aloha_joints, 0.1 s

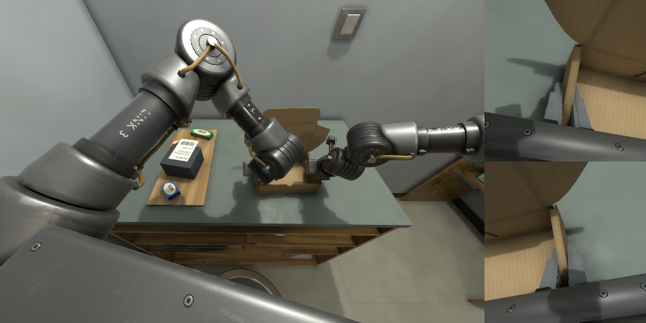R joints 102 25 -120 115 -50 -33 -24, 573 -142 32, 55 16 -82, 28 -96 0, 9. L joints 108 -10 -126 112 -74 -21 48, 514 60 31, 55 17 -82, 29 -96 0, 9. Torso joints 719. Base. Head 14 49. Camera 122 19 532, 63 16 -76, 25 -97 0
[1.890, -0.175, -2.191, 1.954, -1.285, -0.368, 0.841, 0.08, 1.774, 0.444, -2.089, 2.012, -0.875, -0.582, -0.412, 0.08, 0.719, 0.000, 0.000, 0.000, 0.248, 0.859]

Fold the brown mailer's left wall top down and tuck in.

[1.850, -0.186, -2.216, 1.921, -1.272, -0.385, 0.836, 0.06, 1.775, 0.446, -2.087, 2.007, -0.871, -0.571, -0.425, 0.00, 0.718, 0.000, 0.000, 0.000, 0.246, 0.859]
